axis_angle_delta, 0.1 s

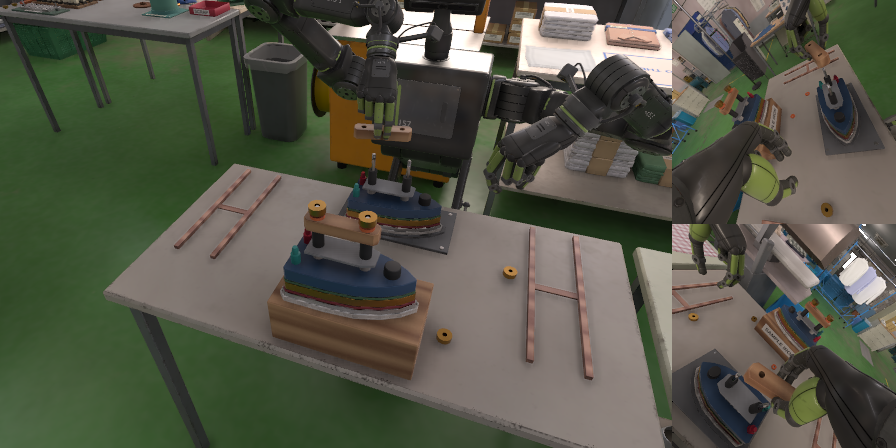R 360 -46 244, 0 -1 -100, 98 22 0, 23, tips 15 29 124, 23 67 125, 6 67 125, -10 43 56, -22 42 51. L 446 217 222, -4 -2 -100, -40 92 0, 29, tips 15 -25 124, 23 -68 125, 6 -69 126, -10 -40 66, -21 -39 59. Base. Camera 1165 142 667, -72 -26 -64, -34 94 0

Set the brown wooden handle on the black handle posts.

right position: -0.1 1.6 -0.4; rotation: -0.01 0.01 -1.00 8.3; gripper: 0.8; thumb: 0.1 1.9 -0.6; index: -0.1 -1.0 -0.3; middle: 0.0 -0.8 -0.3; ring: 0.0 -0.1 0.0; little: 0.0 0.0 0.0
left position: 0.0 0.0 0.0; gripper: 2.9; thumb: 0.0 0.0 0.0; index: 0.0 0.0 0.0; middle: 0.0 0.0 0.0; ring: 0.0 0.0 0.0; little: 0.0 -0.1 -0.1
base: 0.0 0.0 0.0
